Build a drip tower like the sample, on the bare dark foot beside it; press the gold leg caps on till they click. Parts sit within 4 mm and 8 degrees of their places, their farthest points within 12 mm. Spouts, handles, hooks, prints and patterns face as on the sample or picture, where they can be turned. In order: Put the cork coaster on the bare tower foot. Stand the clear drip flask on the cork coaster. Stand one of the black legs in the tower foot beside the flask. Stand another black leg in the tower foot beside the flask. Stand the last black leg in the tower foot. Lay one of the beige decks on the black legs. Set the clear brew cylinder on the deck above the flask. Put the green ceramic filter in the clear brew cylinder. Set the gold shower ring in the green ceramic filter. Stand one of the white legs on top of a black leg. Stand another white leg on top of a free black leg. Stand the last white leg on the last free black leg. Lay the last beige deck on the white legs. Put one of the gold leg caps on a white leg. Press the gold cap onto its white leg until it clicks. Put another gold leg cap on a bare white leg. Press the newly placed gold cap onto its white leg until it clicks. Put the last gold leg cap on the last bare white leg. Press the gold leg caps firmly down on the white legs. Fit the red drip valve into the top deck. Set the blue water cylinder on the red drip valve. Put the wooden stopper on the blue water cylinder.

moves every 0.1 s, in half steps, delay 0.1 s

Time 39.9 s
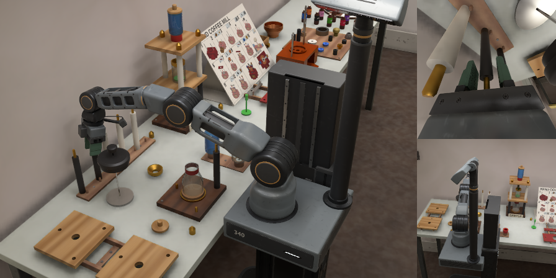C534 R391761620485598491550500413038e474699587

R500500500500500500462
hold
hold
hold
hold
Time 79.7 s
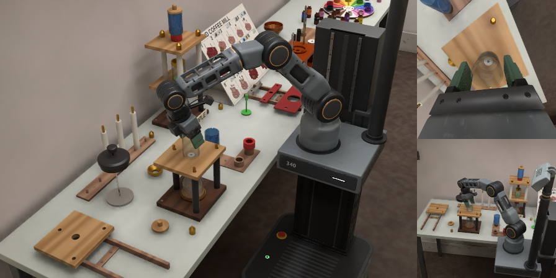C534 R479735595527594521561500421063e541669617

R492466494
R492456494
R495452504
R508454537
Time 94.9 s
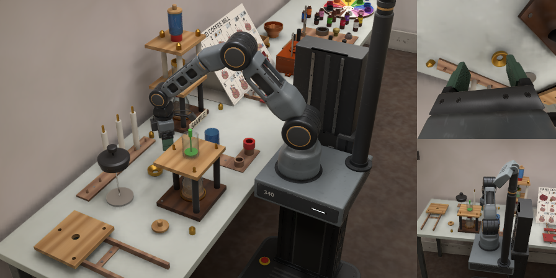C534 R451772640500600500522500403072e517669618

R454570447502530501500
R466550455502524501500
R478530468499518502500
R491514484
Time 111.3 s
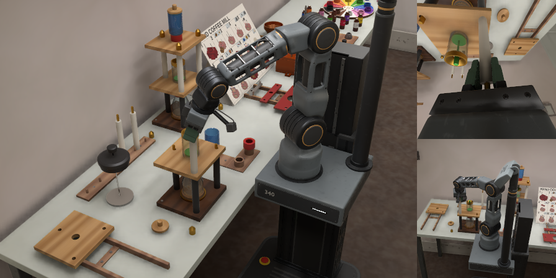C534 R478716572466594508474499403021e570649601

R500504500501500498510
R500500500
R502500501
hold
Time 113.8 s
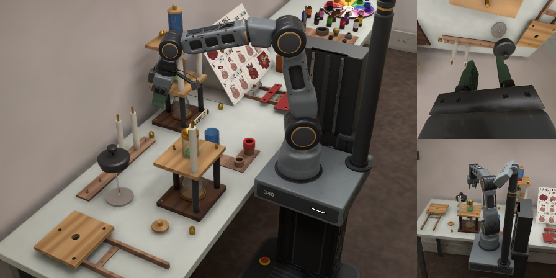C534 R452708610474597502485499401038e548651601

R434560561499512497500
R433558563501516496500
R431556562501518496500
R431554562499520497500
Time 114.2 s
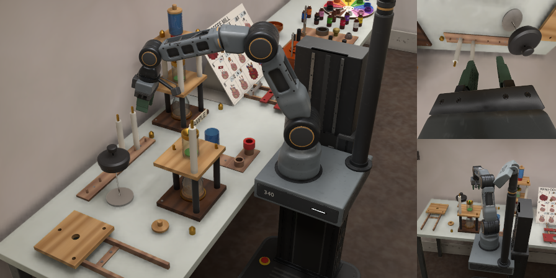C534 R437721624478597504476499403038e530658606

R432552565499524497500
R433548566501526496500
R434544569499524497500
R438540566499522497500
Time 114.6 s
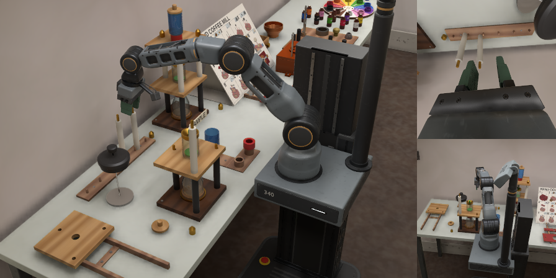C534 R422732639483598507460499408038e512672614

R453536551501514498500
R470530530
R487514513
hold
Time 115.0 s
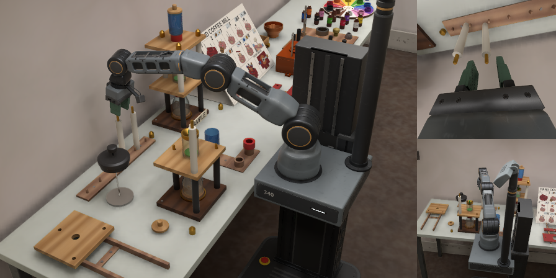C534 R413739650485599508451500413038e500689620

hold
hold
R497516501
R493534503500502500500
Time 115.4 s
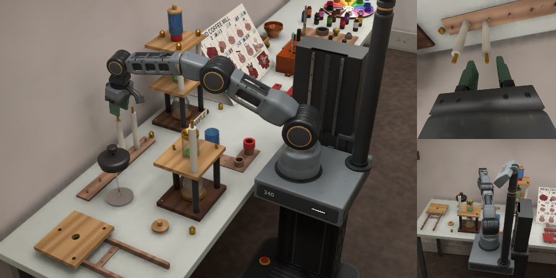C534 R412740651485598509451500413038e500690620

R491554506
R491562506
R492560504
R492550504
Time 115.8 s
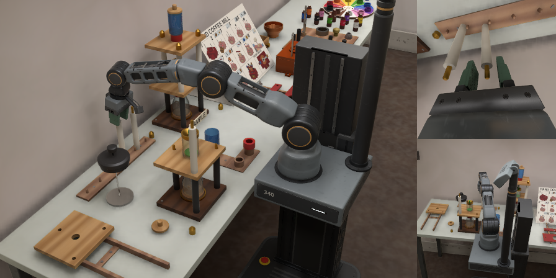C534 R410752652485598509450500413038e498695621

R493534503
R496522502
R497510501
hold
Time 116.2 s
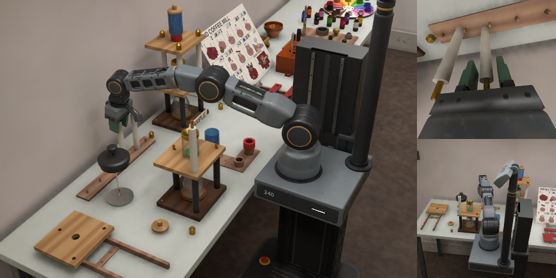C534 R409759653485598509450500413038e496699622

hold
R500498500500500500462
hold
hold
hold
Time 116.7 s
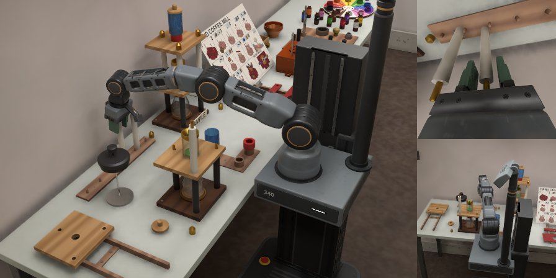C534 R409760653485598509450500413037e496700622

hold
hold
hold
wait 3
R501484498
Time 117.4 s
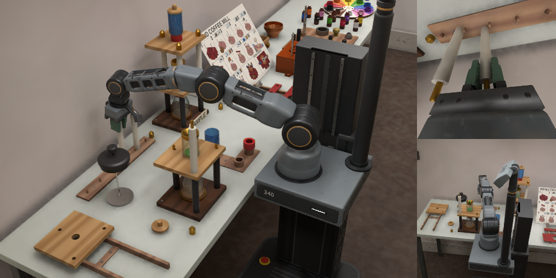C534 R409760653485598509450500413021e496700622

R503466499
R510454492
R518448484
R535440466
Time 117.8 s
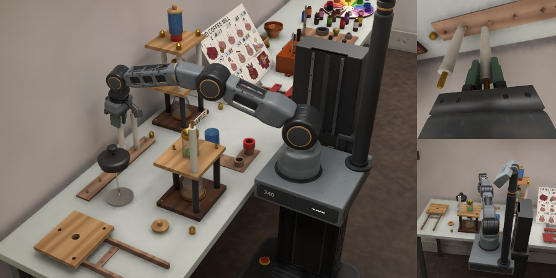C534 R410753652485598509450500413021e497696621

R552438453500498500500
R560438444
R562440445
R563440444
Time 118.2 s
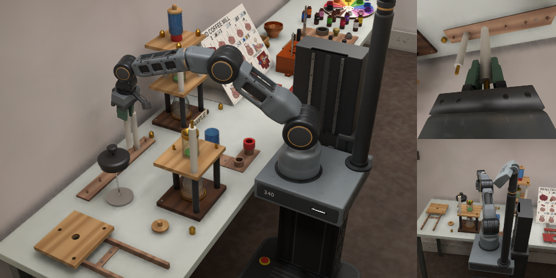C534 R419740643484598509451500413021e508677615

R561440442498498499500
R561440442
R560442444
R561442442
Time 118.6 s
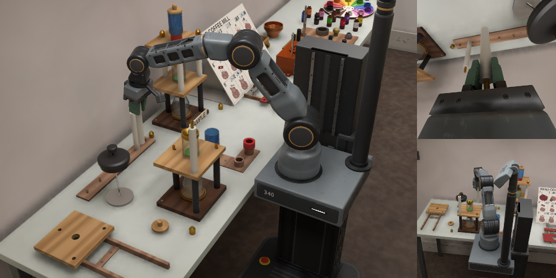C534 R433727630484598508452500413021e523662608

R564444442
R565446440498502499500
R563450439
R564460437
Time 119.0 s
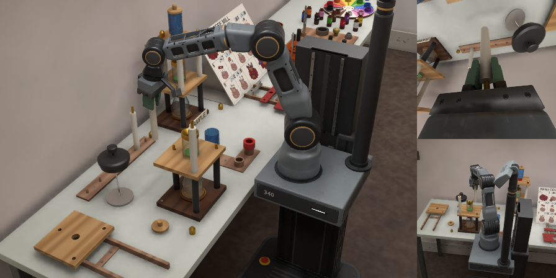C534 R447714617484598508451499413021e539654603

R564472437
R550490452501502498500
R530504470
R513506485
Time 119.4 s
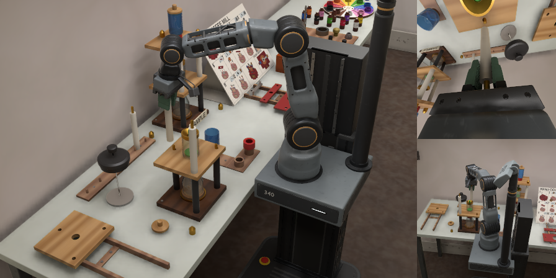C534 R460708604484598509450500413021e552650600

R503502495
hold
hold
hold
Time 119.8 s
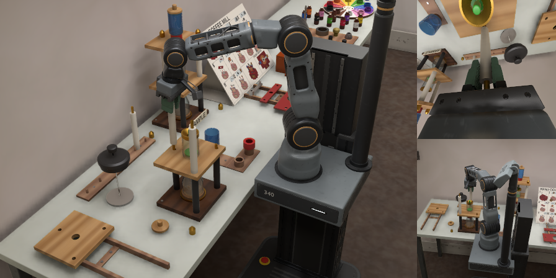C534 R462709602485598509450500413021e554650599

R500502500
R500504500
R500510500
R500518500
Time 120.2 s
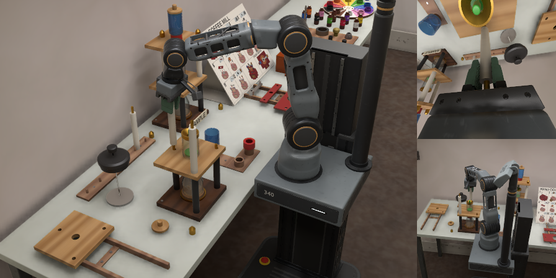C534 R462710602485598509450500413021e554650599

R500522500
R500522500
R500524500
R499534502
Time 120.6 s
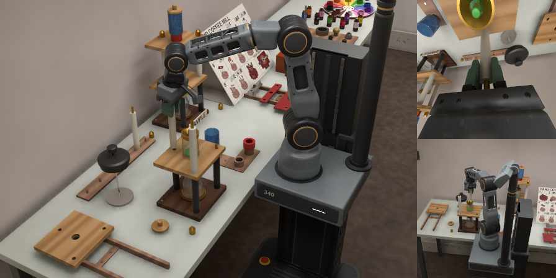C534 R462713602484598509450499413021e553650599

R497534501
R500530500
R500530500500500500500
R499534502
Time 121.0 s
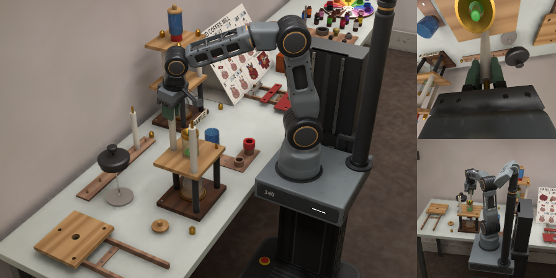C534 R462716602484598509450499413021e553650599

R497538501
R497542501
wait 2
R500522500
R500504500499500497510
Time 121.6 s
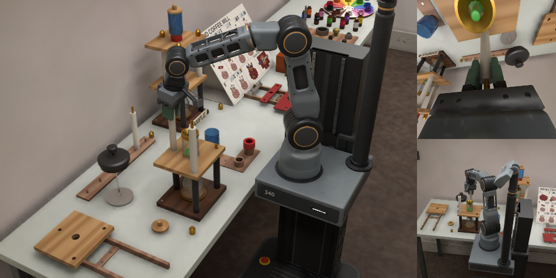C534 R462716602483598509450499413021e553650599

R503502499
R503500499
hold
hold
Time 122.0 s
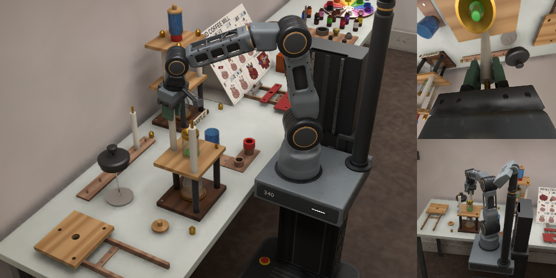C534 R462716602484598508450499413030e553650599

hold
R500496500
R503482499
R505462496
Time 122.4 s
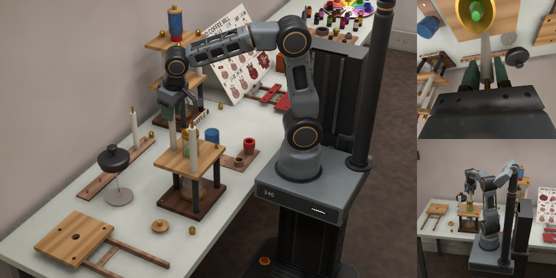C534 R462716602484598508450499413031e553650599

R509440494
R511426495
R500434500500504500500
R482450512500510500500
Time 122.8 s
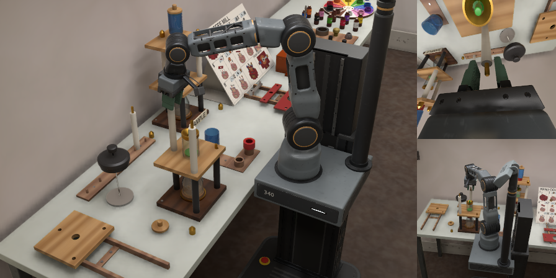C534 R464703601484598508450499413031e557649599

R455472537501518498500
R435490560500524500507
R432514575500526500500
R439534582500526500500
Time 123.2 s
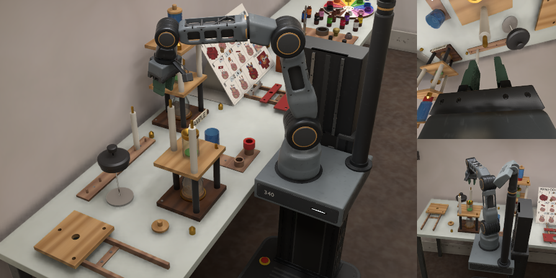C534 R455696609485598510440499420031e547651600

R448550583500524500500
R456560582500520500500
R461566578502514501500
R464572577502510501500
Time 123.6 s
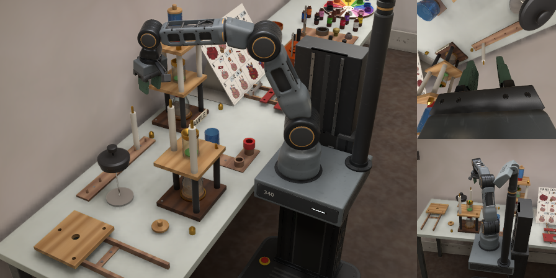C534 R445704625488599512428499431038e533656605

R465574576
R465574576
R462572573502498501500
R459572574500494500500
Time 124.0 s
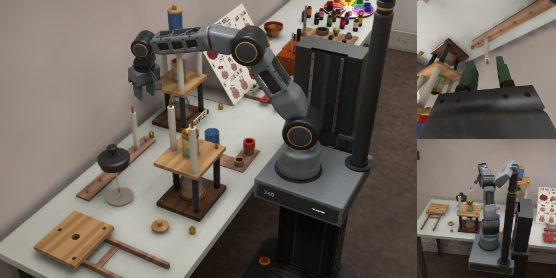C534 R436721644489599513423500436038e523663613

R454570571499492502500
R452564567501490503500
R461548551502490501500
R472532534502492501500
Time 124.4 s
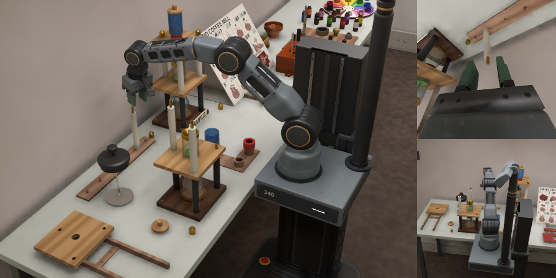C534 R427736659488599512427499432038e511676622

R485514514
hold
R500500500500500500500
hold
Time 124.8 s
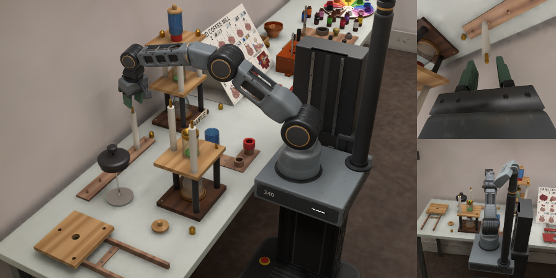C534 R423740664487598512430499429038e507682625

hold
R499516502
R495532504
R493552507
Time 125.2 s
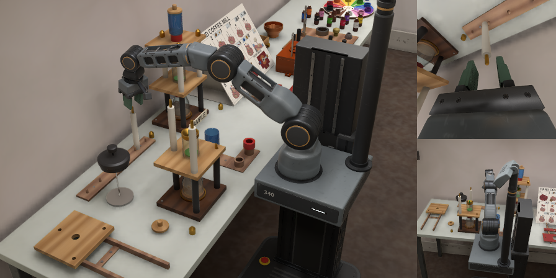C534 R423743664487598512430499429038e507683625

R493564507
R493562507
R494550505
R497534505
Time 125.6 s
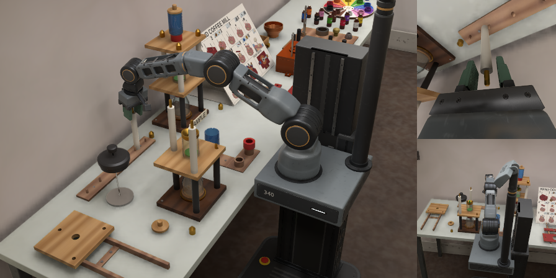C534 R421755666487598512430499429038e504688626

R498522503
R499512502
hold
hold
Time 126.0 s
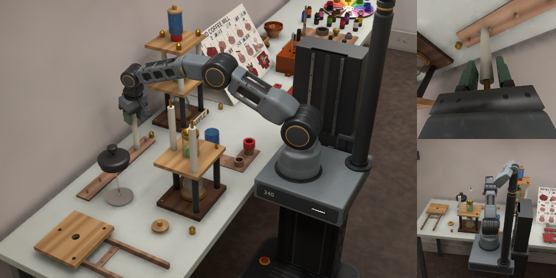C534 R420760666487598512430499429038e502691627

R500498500501500498462
hold
hold
hold
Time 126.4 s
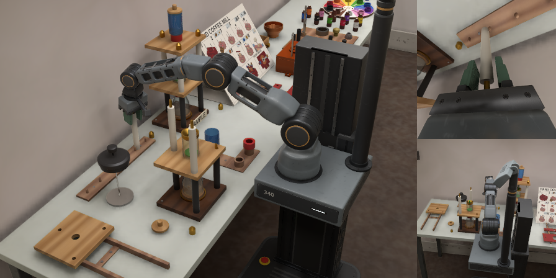C534 R421760666488599512430500429030e502691627

hold
hold
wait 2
R501482498
R502464497
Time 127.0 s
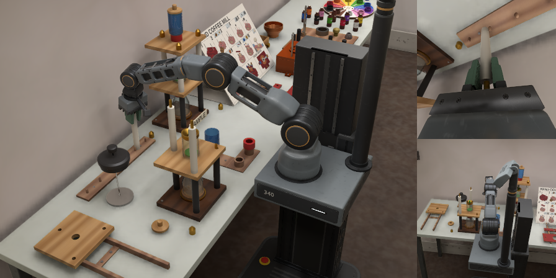C534 R420760666488599512430500429021e502691627

R512454493
R526452486
R550448473
R570444461
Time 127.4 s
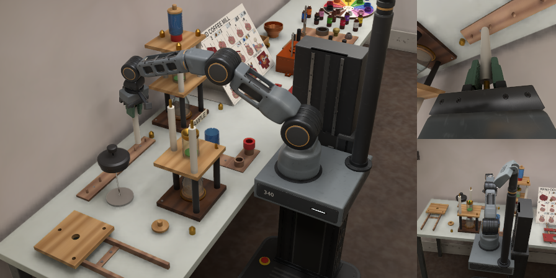C534 R423750665488598512430500429021e506684625

R580442458
R580444460
R580446460498502499500
R580444458
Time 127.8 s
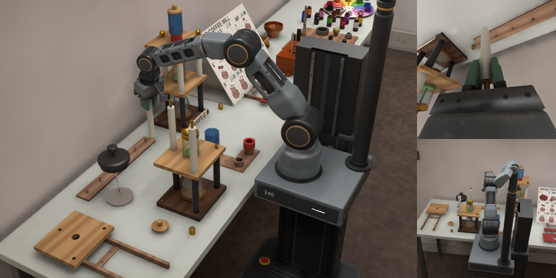C534 R440738656487598513430500429021e521666618

R580442458498504499500
R579442455499506497500
R577444451501508498500
R577444448500510500500
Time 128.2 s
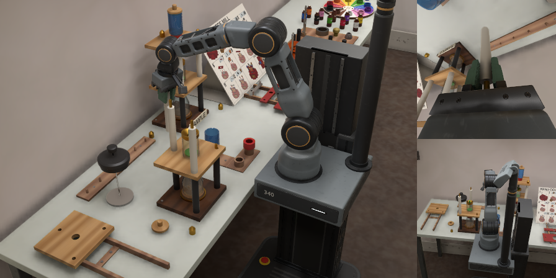C534 R457725647488598512427500431021e539654610

R574448444498512499500
R572452440498514499500
R571458432499516497500
R568464428499518497500
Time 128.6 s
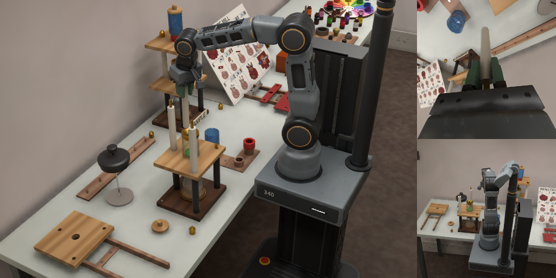C534 R473714634488598514421499438021e559649602

R565470423498518499500
R564478417498520499500
R560490415500522500500
R554500418500522500500
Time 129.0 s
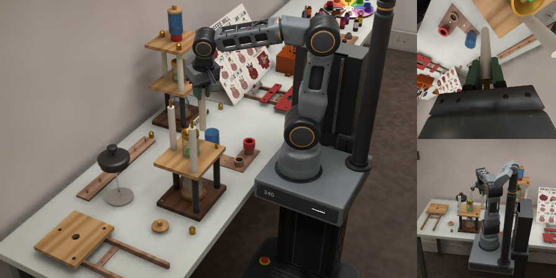C534 R488707617491598515414500450021e576649598

R538508437498516499500
R523514460498510499500
R510510482498506499500
hold
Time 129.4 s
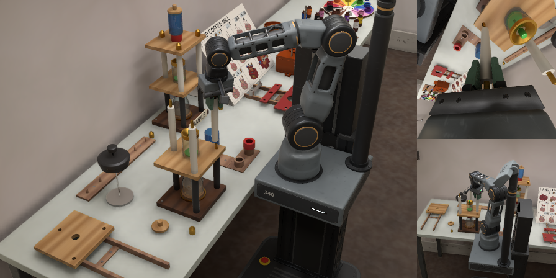C534 R497709603493598516408500461021e585651601

hold
hold
hold
R500502500
R499504497
